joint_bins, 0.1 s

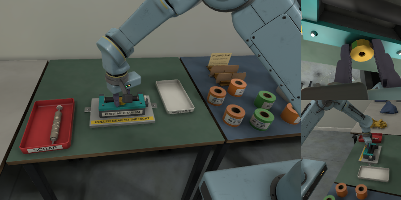R joints -49 45 -2 90 -11 52 4, 445 419 76, -1 0 -100, 46 -89 0, 28. Torso joints 504. Camera -63 432 510, 75 -18 -64, -18 -98 7

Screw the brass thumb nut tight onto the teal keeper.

122 130 117 126 139 130 161 65 128
